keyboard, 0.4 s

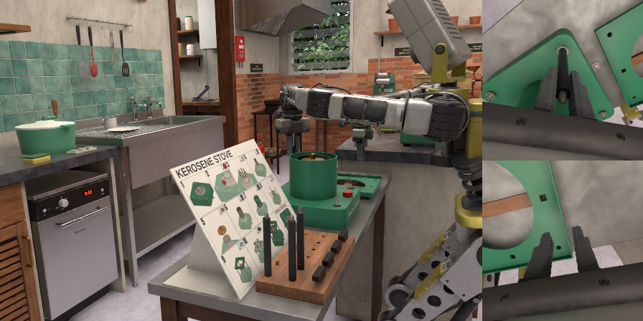R 468 340 1635, 0 100 0, 45 0 89, 26. L 172 271 1426, 0 100 0, 95 0 32, 15. Base. Camera 1207, -1 20 98, 100 4 0

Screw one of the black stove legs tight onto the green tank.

L> e1 z10
